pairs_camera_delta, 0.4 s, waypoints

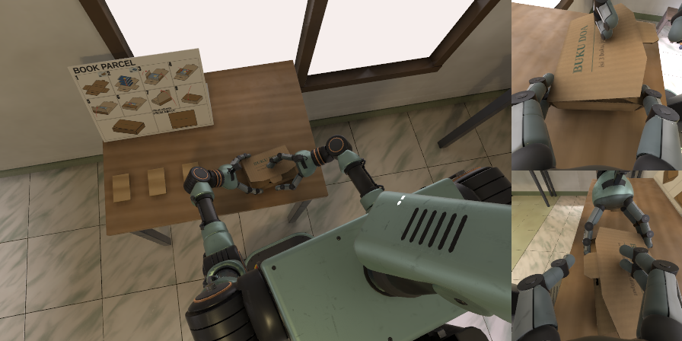R 69 20 1120, -83 39 39, -29 -91 29, 65, tips 0 -41 146, 12 40 146, -12 43 147. L -13 12 1177, 73 -9 67, 36 89 -28, 121, tips 0 70 146, 12 -67 147, -12 -69 147. Base. Camera 1151, 2 -32 -95

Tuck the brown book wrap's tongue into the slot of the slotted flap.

R: position x=-5 y=-13 z=+2 rotation rx=-8.3 ry=+1.8 rz=-0.6 grip=-1 thumb thumb_x=+0 thumb_y=+0 thumb_z=+0 index index_x=+0 index_y=+0 index_z=+0 middle middle_x=+0 middle_y=-3 middle_z=+0 | L: position x=+0 y=+0 z=+0 rotation rx=+0.0 ry=+0.0 rz=+0.1 grip=-15 thumb thumb_x=+0 thumb_y=-11 thumb_z=+3 index index_x=+0 index_y=+11 index_z=+2 middle middle_x=+0 middle_y=+9 middle_z=+2 | base forward=+0 left=+0 turn_left=+0.0
